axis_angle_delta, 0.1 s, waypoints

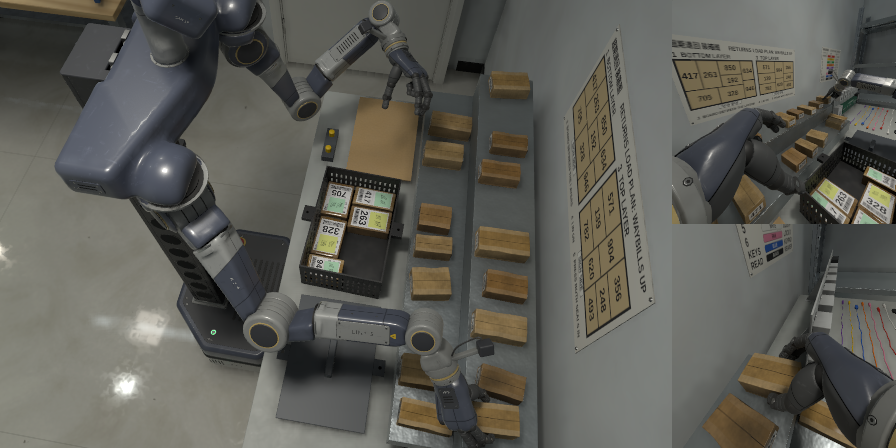R 713 -446 227, 65 4 -76, 6 -100 0, 55, tips 15 10 124, 24 81 125, 6 81 125, -10 41 57, -21 40 52. L 460 235 312, -2 -73 -69, -81 41 -42, 89, tips 15 5 124, 24 -99 125, 6 -99 125, -10 -40 66, -21 -39 60. Base. Camera 448 -649 1312, -8 47 -88, 98 18 0

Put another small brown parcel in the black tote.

right position: -1.5 1.4 2.9; rotation: -0.42 0.52 -0.74 0.4; gripper: 4.1; thumb: 0.2 1.5 -0.1; index: -0.1 -0.8 0.0; middle: 0.0 -0.8 -0.1; ring: 0.0 0.0 0.0; little: 0.0 0.0 0.0
left position: 0.6 -1.2 0.1; rotation: -0.91 0.39 -0.13 1.7; gripper: 8.9; thumb: 0.0 0.0 0.0; index: 0.0 0.0 0.0; middle: 0.0 0.0 0.0; ring: 0.0 -0.1 -0.1; little: 0.1 0.0 -0.1
base: 0.0 0.0 0.0
